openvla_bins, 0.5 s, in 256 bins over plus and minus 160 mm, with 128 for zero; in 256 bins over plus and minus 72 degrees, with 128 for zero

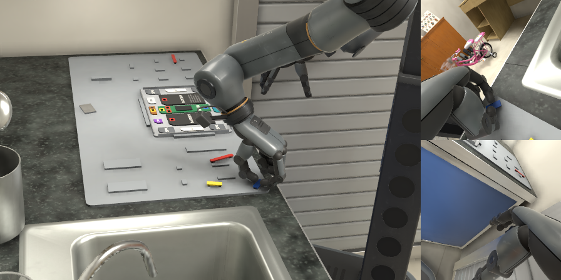R 205 -134 1900, -5 88 48, -99 -12 11, 96, tips 17 -13 122, 29 106 123, 6 107 125, -18 107 121. L 98 84 1358, -5 88 48, -95 -19 26, 0, tips 18 -33 108, 25 -55 109, 6 -44 75, -13 -40 67. Camera 1546, 5 -88 -48

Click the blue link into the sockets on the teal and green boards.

128 128 128 128 128 128 255 128 128 128 128 128 128 128 128 128 128 128 128 128 124 127 128 127 128 0 128 126 126 128 130 126 128 129 126 128 128 126
